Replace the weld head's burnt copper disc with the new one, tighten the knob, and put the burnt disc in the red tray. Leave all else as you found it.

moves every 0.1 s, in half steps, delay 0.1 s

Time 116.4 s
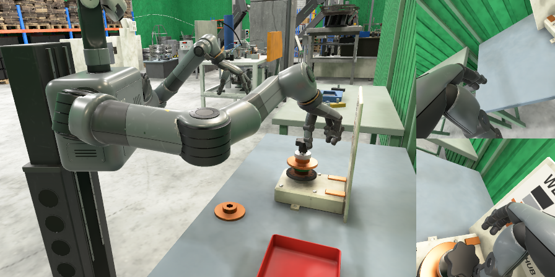C521 R577587455500600500594500535065t511506623i527587625m506588624r487540566e495551379 L523567564501600500400501508096t517513622i529394623m506393625r487460567e434580583

Rt507505501 L500500500
R499498503t508505501 L502500499
Rt508505501
R501498506t508504501
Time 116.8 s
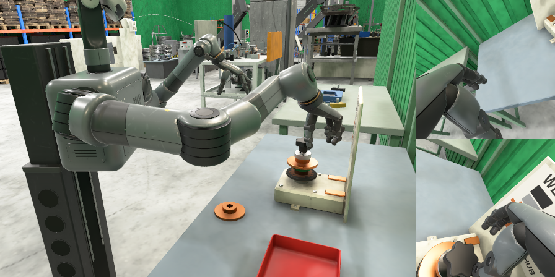C521 R577587455500600500594500535064t514507623i527587625m506588624r487540566e495551379 L523567564501600501400501508096t517513622i529394623m506393625r487460567e434580583

R508498512
R514498520t508504500
R518498531t508504500
R513498540t508503500e510490533
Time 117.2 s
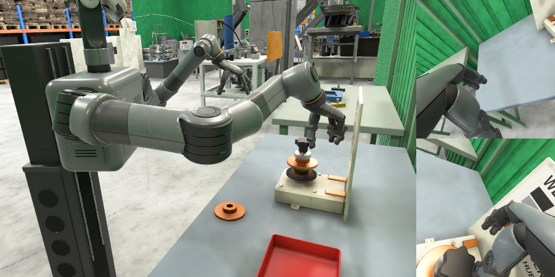C521 R581586457500600500594500535061t516510624i527587625m506588624r487540566e496550383 L523567564501600501400501508096t517513622i529394623m506393625r487460567e434580583

R498500546t508500500
R484500544t507496500
R470500535t505492500
R464500518t502490500
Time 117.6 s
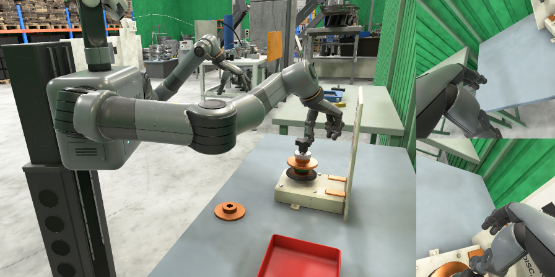C521 R579586466500600500594500535057t523514624i527587625m506588624r487540566e498549388 L523567565501600500400501507096t517513622i529394623m506393625r487460567e434580583

R462502501t499489500 L500498496
R464502487t497490500
R471500472t496490500
R479500470t495492500
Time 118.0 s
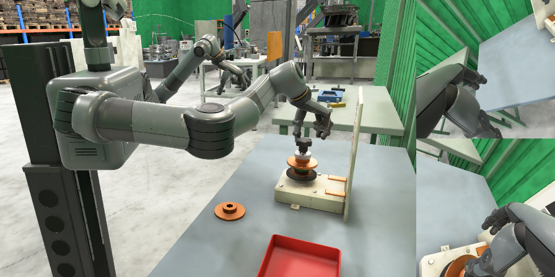C521 R572586466500600500594500535064t524507624i527587625m506588624r487540566e497550385 L523567565501600500400501507096t517513622i529394623m506393625r487460567e434580583

R491500478t494494499
R495494489t493498499
R487482500t492501499
R480472496t492504500 L499500503
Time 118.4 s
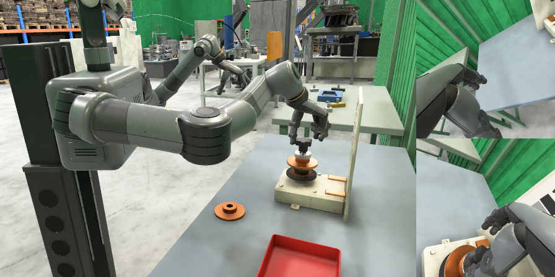C521 R569585462500600500594500534071t518500623i527587625m506588624r487540566e495550380 L524567564501600500400501508096t517513622i529394623m506393625r487460567e434580583

R479474477t496505500
R485484465500514500500t501505501e488490472
R495496476501550502500e501490502
R499500494501578502500e516488537
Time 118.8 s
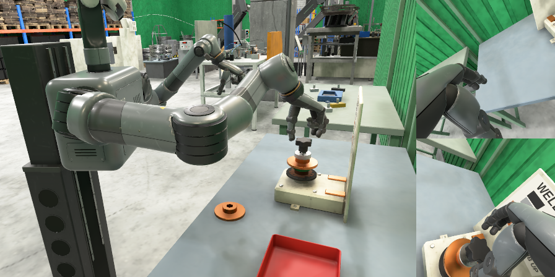C521 R566581457500600501598500518065t515505624i527587625m506588624r487540566e494548376 L523567564501600500400501508096t517513622i529394623m506393625r487460567e434580583

R501500506498588501500t501501500 L500502504
R501500506498576501500
R499500503500542500500
R498498496 L500498496
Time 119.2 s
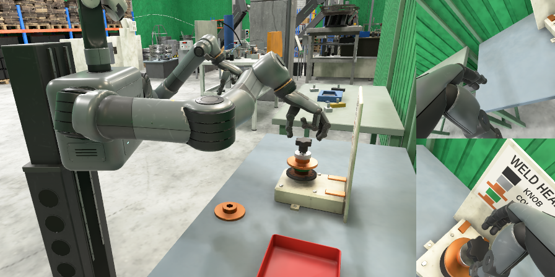C521 R566581458500600500594500467064t516506624i527587625m506588624r487540566e498547387 L523567565501600500400501508096t517513622i529394623m506393625r487460567e434580583

hold
hold
R501512502500498500500t500504500i500497500m500496501
R501524502500496500500m500495501
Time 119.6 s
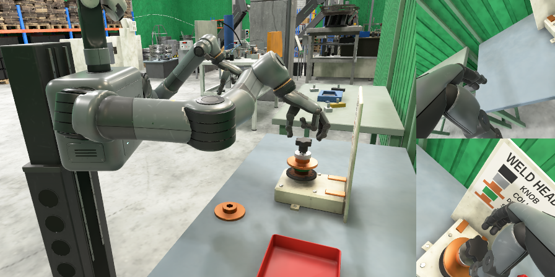C521 R566581457500600500594500467064t516506624i527587625m506588624r487540566e498547387 L523567564501600500400501508096t517513622i529394623m506393625r487460567e434580583

R500524500500496500500t500505500i500497500m500495500
R499518498t500504500i500496500m500495500
R500510500500498500500t500504500m500495500
Rt500504500i500496500m500495500
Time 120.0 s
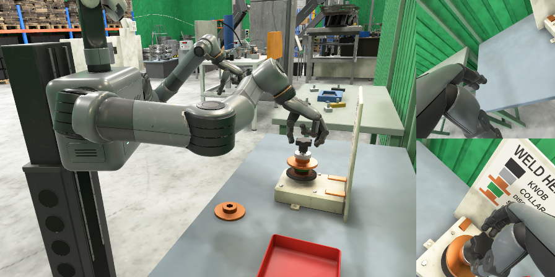C521 R566586457500600500595500469053t516512624i527582625m506581625r487540566e497549386 L523567564501600500400501508096t517513622i529394623m506393625r487460567e434580583

R498500501t500504500i500495500m500495500
Rt500504500i500495500m500495500
Rt500504500i499494500m500495500
R500500500500494500500t500504500i499494500m500494500
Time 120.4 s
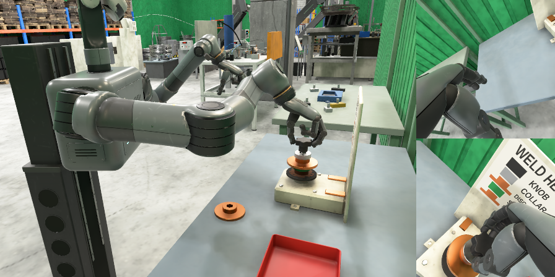C521 R566586457500600500595500470042t517516624i526576625m506575625r487540566e497550386 L523567564501600500400501508096t517513622i529394623m506393625r487460567e434580583

R500500500500460500500t500501500i500498500m500499500
R500500500500424500500t501515497i499492498m500493497r500500499e482498446
R499500498500410500500t503530492i499486496m500487495r500500497
R499498498500408500500t504539487i498480495m500482493
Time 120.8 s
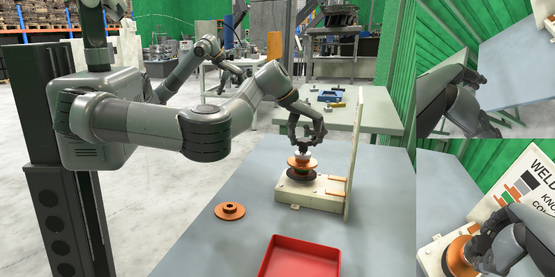C521 R566586457499600500599501516039t517518623i526574625m506573624r487540565e494550377 L523567564501600500400501508096t517513622i529394623m506393625r487460567e434580583

R499498498499408498500r500500497
R501498497501408497500t503538487i498478494m500481493r500500497
R502498499502406499500r500500497
R502496499500414500500r500500497
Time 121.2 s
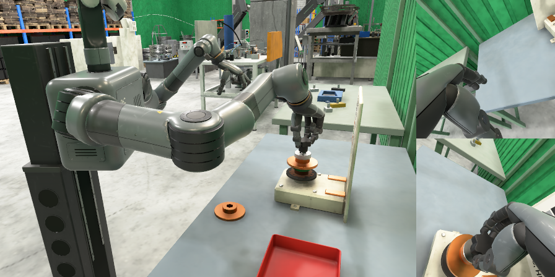C521 R566586457500600499570500571038t517519623i526575625m506573624r487540562e492550372 L523567564501600500400501508096t517513622i529394623m506393625r487460567e434580583

R502494499500446500500
R502492499r500501497
R502492499
R502492499
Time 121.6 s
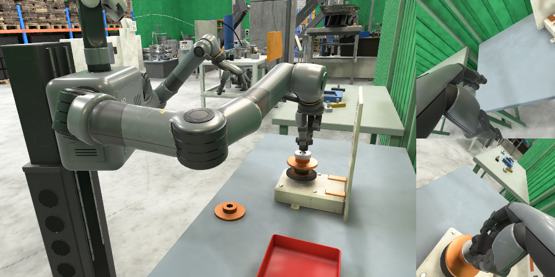C521 R566585458500600500543500590038t516519623i526574625m506573624r487541558e493550375 L523567564501600500400501508096t517513622i529394623m506393625r487460567e434580583

R502494499500500500500i498479495r500501499
hold
hold
R498476496 L508502480500504500500t500495501i499505501m500506500
R492462488 L517506458500508500500t500489502i499511501m500511500
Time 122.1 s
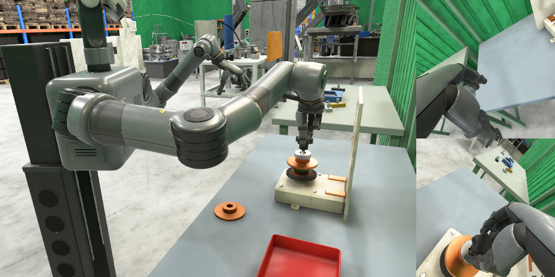C521 R566584458500600500543500590038t516519623i526574625m506573624r487542557e493550375 L523567564501600500400501508096t517513622i529394623m506393625r487460567e434580583

R471484465e480488459 L526508436500512500500t500486502i499511501m500512500
R451520442 L531510420500514500500t500488501i499512500m500512500
R443544430 L536512411500516500500t500493500i499510500m500511500
R444556432 L537512408500518500500i500504500m500505500
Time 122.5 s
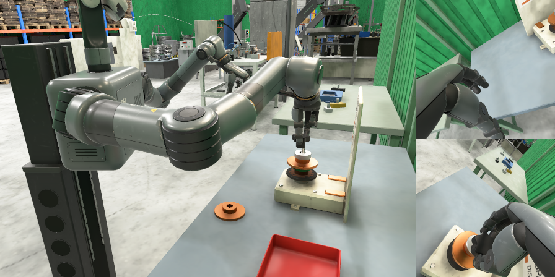C521 R560582451500600500544500590038t515519623i526574625m506573624r487542557e488548367 L529569551500600501401500516077t517500625i528407625m506406625r487460567e439577584

R447566439 L537514408497518499500t500497498i500503500m500504500
R450570444 L538514410497518499500t499500500i500503500m500503500
R454576447 L538514410499518498500t500487501i499510500m500510499r500500498
R457580450t506538487r500501499e446514458 L539512407499516498500t500499500i500500499m500501500r500500499
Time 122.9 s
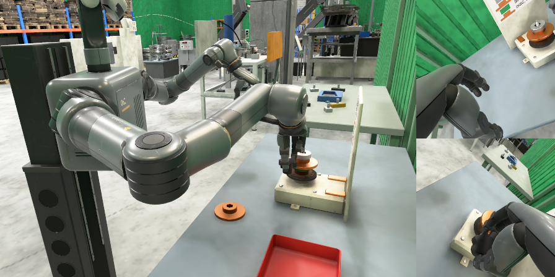C521 R548596437500600500544500590038t515519623i526574625m506573624r487542557e475554352 L537572531500600501404500529065t517495624i527414625m506413625r487460567e450569585

R463584456e452514466 L539512407497516499500t501488500i500504500m500504500r500500499
R471584465e465520479 L540512409497518499500t500503499i500496500m500496500r500500501
R483574479e479522490 L539514407497518499500m500497500
R494556492 L539514407499518498500
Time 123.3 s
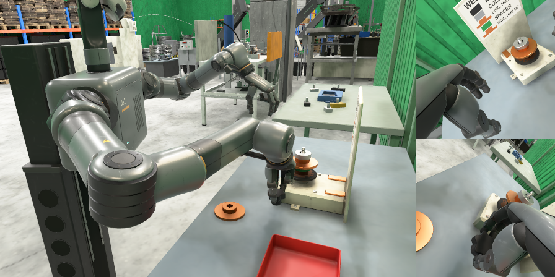C521 R539614427500600500543500590038t516519623i526574625m506573624r486543556e465558345 L545575511500600501409500541053t517487624i527418625m506418624r487460566e465566580

R499540498 L539514407499518498500
R500524500 L539512407497518499500i500499500
R500512500 L539512407497518499500
L538512405499518498500
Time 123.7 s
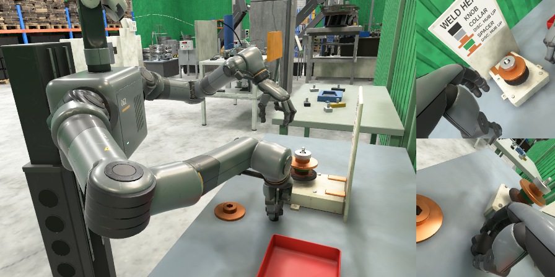C521 R538624426500600500543500590038t516519623i526574625m506573624r486543556e464562346 L553578490500600501415499553061t517492624i527415625m506414624r487460567e482568568

L539514407499518498500
L539516407497518499500
L538518410497516499500
L533522419499514498500
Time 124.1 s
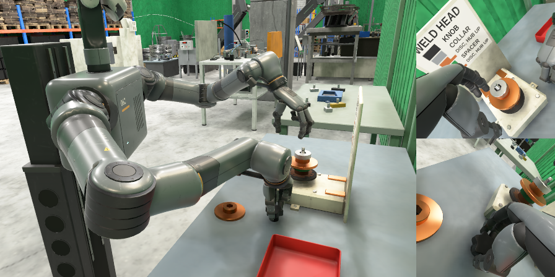C521 R538624426500600500543500590038t516519623i526574625m506573624r486543556e464562346 L561581470500600500423499564061t517492623i527414625m506414624r487460567e494569553

L522528446499510498500
L512532474
L504524491497502499500
hold
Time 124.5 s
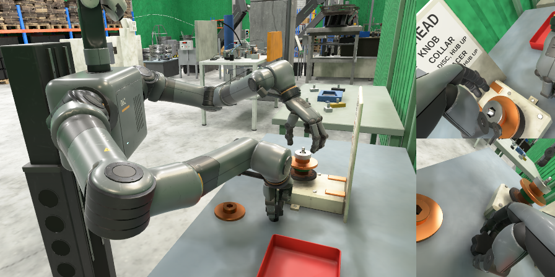C521 R538624426500600500543500590038t516519623i526574625m506573624r486543556e464562346 L566587458500600500428500569061t517492623i527414625m506414624r487460567e499570543

L500500500500500500500
hold
hold
R500500500t504529492i499484497m500485496 L504506504t500497500i500503500m500503500
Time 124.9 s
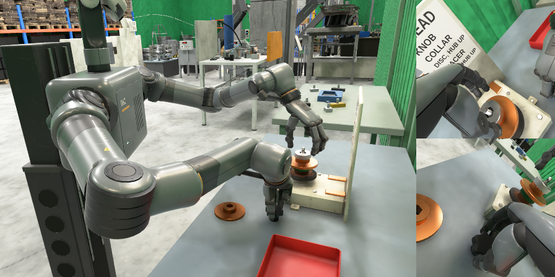C521 R538624426500600500543500590038t516519623i526574625m506573624r486543556e464562346 L566588457500600500428500570061t517492623i527414625m506414624r487460567e499571543

Rt501510498i500494499m500495499 L507514510t500494500i500505500m500505500
R500498500t500499500i500501500m500501500 L506518508m500505500
Rt500499500i500501500 L503516505t500495500i500505500m500505500
Rt500499500i500502500m500502500 L501514502t500496500i500505500m500505500
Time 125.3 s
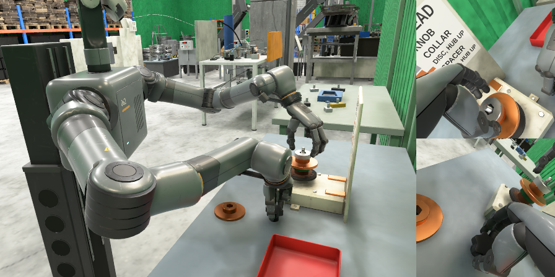C521 R538623426500600500543500590040t516517623i526575625m506574625r486543556e464562346 L567591459500600500428500570053t517488624i527419625m506419624r487460567e498572544

Rt500499500i500502500m500502500 L500510500t500496500i500505500m500505500
Rt500495500i501505500m500505500r500499502 Lt500496500i500505500m500505500
R500498500t501492500i501508500m500508500r500499505 Lt500501500i500505500m500505500
R501488502t501495500i500505500m500506500r500499505 Li500505500m500499500
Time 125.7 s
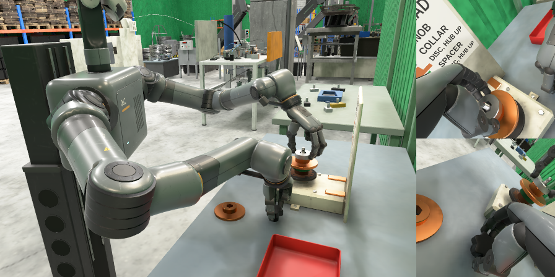C521 R538623426500600500543500590049t516513624i526579625m506578625r486542557e464561346 L567593459500600500428500570043t517484624i526425625m506425625r487460567e497573544

R502478504500502500500t501498500r500499505 Lt500492499i500503499m500503499
R504470504500504500500t500501500r500499505 Lt502475495i499508498m500509497r500500497
R506466508500504500500r500499505 Lt504462489i499515496m500516494
R512460514500506500500 L500500500t504462488i499518496m500518494r500500497
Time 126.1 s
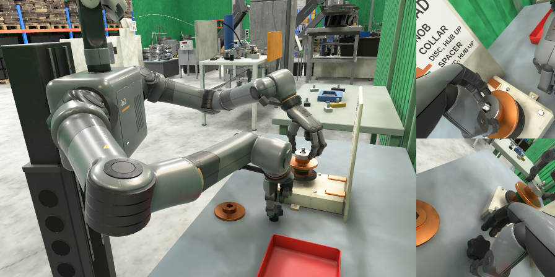C521 R539618427500600500545500589056t517510623i527583625m506583625r487541564e465559346 L567593459500600500428500570040t517482623i526426624m506426624r487460565e497573544

R516454519500508500500 L500496500t504462488i498520495m500519494r500500497
R517452521500510500500 L500480500r500500497
R518450522502510499500 L500460500t504462487m500519494r500500497
R518450522500510500500 L502444504r500500497
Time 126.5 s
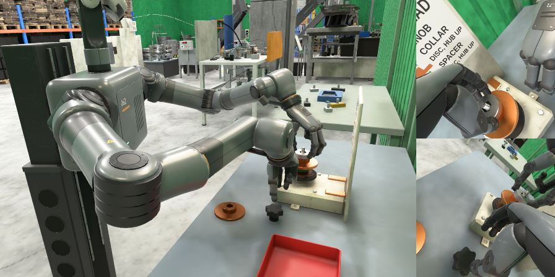C521 R543608431500600500551500586056t517511623i527583625m506583625r487541566e469557348 L567590459500600500428500570039t516482623i526427624m506426624r487460561e498571544

R518448522500510500500 L504442512
R519450524500510500500 L512466541t506462487r500499497
R520452526500510500500e524478517 L519496569
R523454529500512500500e526482521 L520536577
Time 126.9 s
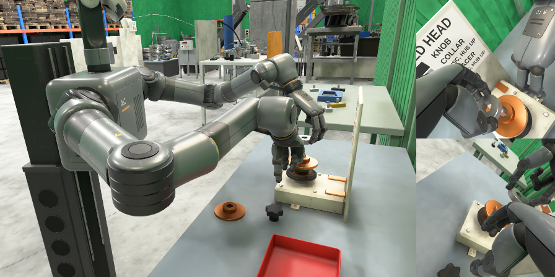C521 R546598435500600500557500582056t517511623i527583625m506583625r487541566e473555350 L568581463500600500428500570038t515481623i526427624m506426624r487459558e499568545

R524456530500512500500e528488524 L520562571r500499499
R525460532500514500500e529488528 L516578564
R527464531500516500500 L515580557
R531472536500516500500 L514582555
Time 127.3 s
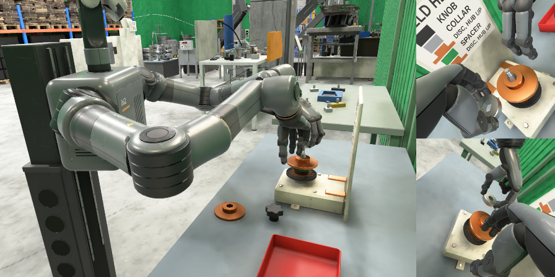C521 R553588443500600500566500575056t517511623i527583625m506583625r487541566e481551358 L573596480500600500428500570038t516481623i526427625m506426624r487458557e491574555

R533482539500518500500 L514582555
R534492541500518500500 L512584547
R533500539501516497500 L509584536
R529510535501514497500 L504570521
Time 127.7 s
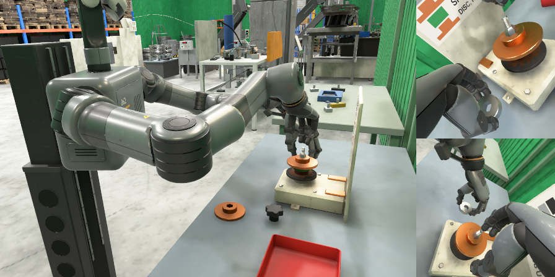C521 R561584451499600500575501566056t517511623i527583625m506583625r487541566e488550367 L577614492500600500428500570038t516481623i526427625m506426624r487458557e485580558

R522520527500514500500 L502552508
R516524519500510500500 L500534500
R511526513502506499500 L499520498
R505526506 L499510498
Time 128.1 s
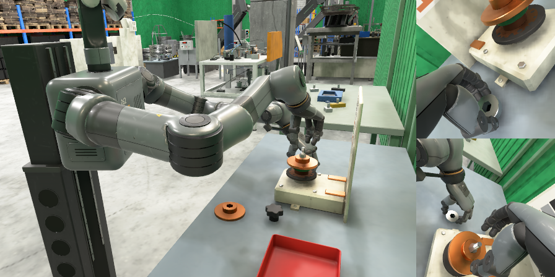C521 R566589457500600500581500559056t517511623i527583625m506583625r487541566e491553372 L577625494500600500428500570038t516481623i526427625m506426624r487458557e484583557

R500522500
R500514500
hold
hold
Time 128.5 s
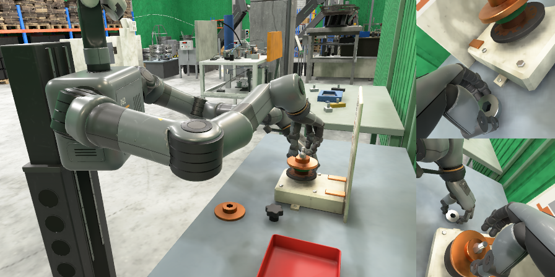C521 R566593457500600501581500558056t517511623i527583625m506583625r487541566e491554372 L577625493500600500428500570038t516481623i526427625m506426624r487458557e484583557

R500500500
R500502500t500503500i500498500m500497500 Lt504471492i499515497m500515495
R500510500t500505500i500496500m500495500 L498504501t501490499i500505500m500505499
R500518500t500505500i500496500m500495500 L498500501t500501500i500499500m500499500
R500522500t500504500i500495500m500495500 Lt500501500i500499500m500499500
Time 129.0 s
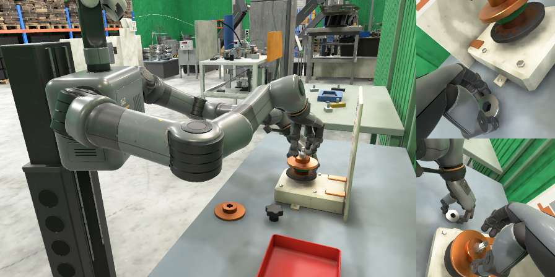C521 R566594457500600501581500558049t517514624i527580625m506579625r487541566e491555372 L577625493500600500428500570040t516482624i526426625m506425625r487458557e484583557

R500524500t500504500i500495500m500495500 Lt500501500i500498500m500498500
R500520500t500504500i499494500m500495500 Lt500501500i500498500m500498500
R500512500t500504500i499494500m500495500 Lt500505500i501495500m500495500r500501502
R500506500t500499500i499494500m500495500 Lt500510500i501490500m500490500r500501505
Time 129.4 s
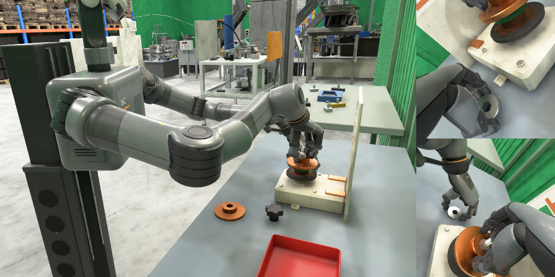C521 R566598457500600501581500558040t517517624i526575625m506574625r487541566e491557372 L577625494500600500428500570045t516484624i526424625m506423625r487458557e484583557

Ri499494500m500495500 Lt500510500i501489500m500490500r500502506
Rt500501500i500498500m500499500 L500492500i501493500r500501506
Rt501516498i499492498m500494498r500500499 L500484500t501502500r500500505
Rt503531492i499486496m500488495r500500497 L499480498
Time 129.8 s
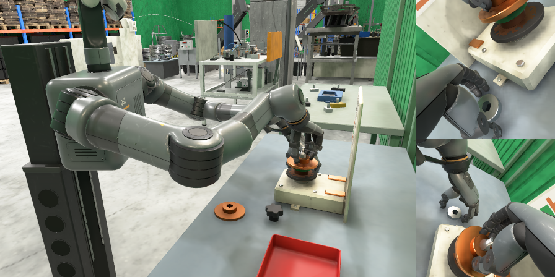C521 R566599458500600501581500558037t516517624i526570625m506570625r487541566e491558372 L577625494500600500428500570065t516494624i527413625m506413625r487460563e484583557

Rt504540486i498481493m500483492 L499480498r500500502
Rr500500497 L502480499
Rt505539486i498478493m500481492r500500497 L501478497
L498474492
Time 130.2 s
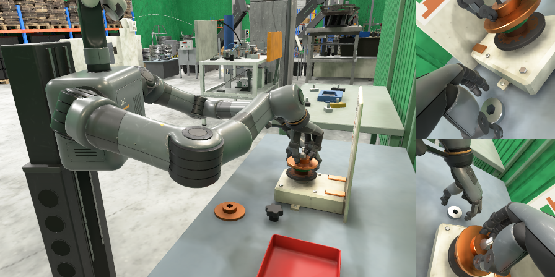C521 R566599457500600500581500558032t515521623i526570625m506569624r487541563e491558372 L577620493500600500428500570066t517494624i527412625m506412625r487460566e485581558

R500500500499500498500t506538486m500481493r500500497 L496470488
R500482500e501486497 L496470487
R500460500t506536488i498480494m500482493r500501497e504474498 L496470484
R500438500t504529491i499483495m500485494 L496468482
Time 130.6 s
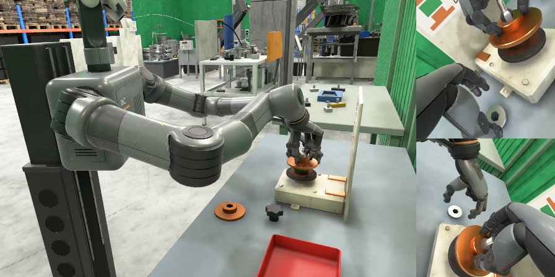C521 R566597457500600500581500558032t516521623i526570625m506569625r487541560e491555372 L576614491500600500428500570066t517494624i527412625m506412625r487460566e486579557

R498430496t504534489i498481495m500484494r500501498 L493468481
R496428487t505537487i498479494m500482493r500501498 L492470479
R496442469t505539485i498478493m500481492 L492472475
R492478439t505539486r500501499 L491474473
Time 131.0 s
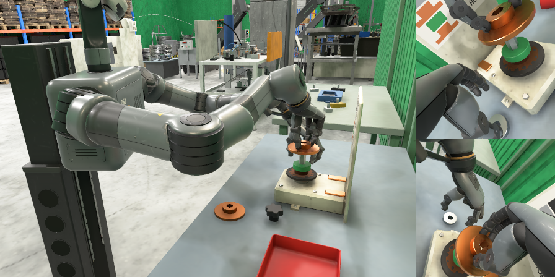C521 R566585456500600500581500558033t517520624i526570625m506569625r487542557e491551371 L575608487500600500428500570066t517494624i527412625m506412625r487460566e488578556

R489516410 L491474473
R489536401 L492472470
R489542405e447510439 L492474470
R489552414e449508447 L492476475
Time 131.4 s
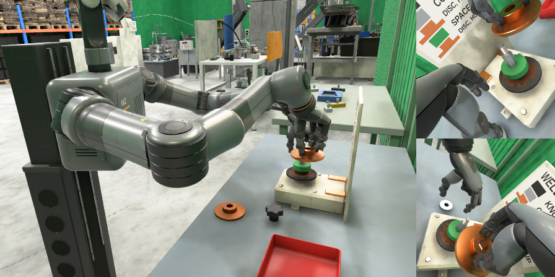C521 R563587439500600500581500558032t517520624i526570625m506569625r486543556e483551360 L574602481500600500428500570066t517494624i527412625m506412625r487460566e490576554

R489562420e454514458 L490474476
R491576433e459520467 L490474476
R492584444e469522478 L491474473
R494590456e475528486 L493474472
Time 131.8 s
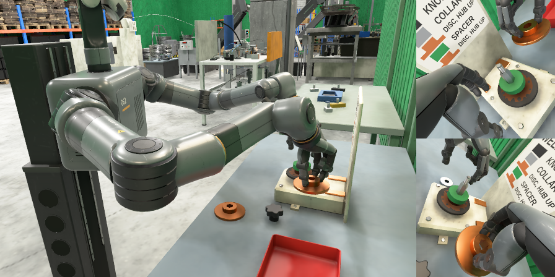C521 R561601421500600500581500559032t517520624i526570625m506569625r486543556e472555350 L572596475500600500428500570066t517494624i527412625m506412625r487460566e493575552

R497588468e483530493 L492474475
R497574481 L492472475
R497554495 L492474475
R497534499 L492474475
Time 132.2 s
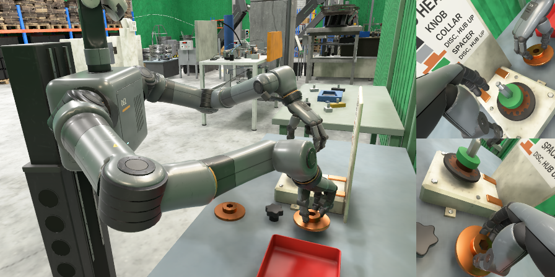C521 R560621414500600500581500559032t517520624i526570625m506569625r486543556e468561348 L570591469500600500428500570066t517494624i527412625m506412625r487460566e495573549

R498520501 L492476475
L491486478
R497506499 L493500481
L497510486
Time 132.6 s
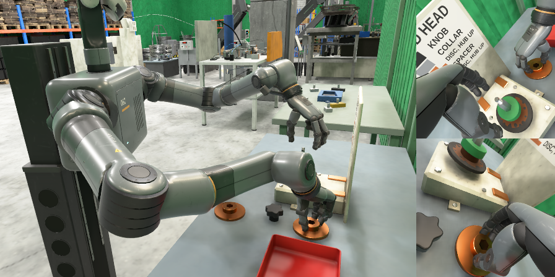C521 R560626414500600500581500559032t517520624i526570625m506569625r486543556e468564349 L568586463500600500428500570066t517494624i527412625m506412625r487460566e498571545

L497514486
L496518487
L496518488
L498516492
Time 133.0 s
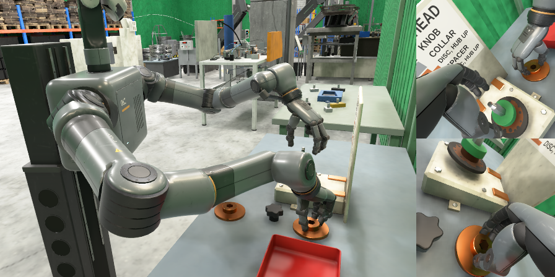C521 R560626414500600500581500559032t517520624i526570625m506569625r486543556e468564349 L567589460500600500428500570066t517494624i527412625m506412625r487460566e498573544

L500516496
L499518498
L500518500e496502506
L500516500
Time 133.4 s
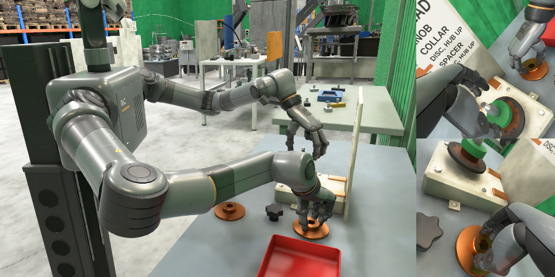C521 R560626414500600500581500559032t517520624i526570625m506569625r486543556e468564349 L567593459500600500428500570066t517494624i527412625m506412625r487460566e497574543

L500514500
L500510500
hold
hold
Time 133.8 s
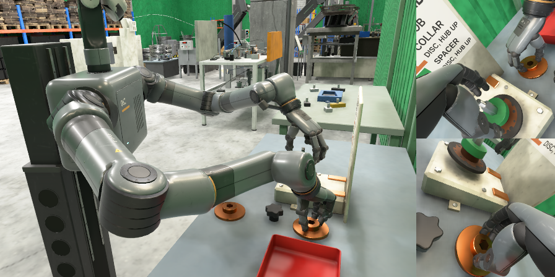C521 R560626414500600500581500559032t517520624i526570625m506569625r486543556e468564349 L567596459500600500428500570066t517494624i527412625m506412625r487460566e497575544

R499504498t503530491i499483495m500486495 L500508500t500497500i500502500m500503500
R499500498t501511498i500494499m500495499 L500518500t500495500i500504500m500505500
R497498499t500499500i500501500m500501500 L502524499m500505500
Rt500499500i500501500m500501500 L501524497t500495500i500504500m500505500
